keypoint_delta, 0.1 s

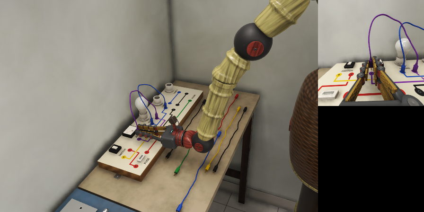R -147 795 1024, -87 12 48, 48 0 88, 12. Base. Camera 878, -5 55 83, 100 9 0

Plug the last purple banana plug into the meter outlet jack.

R501505500504498509492498488 B500500500
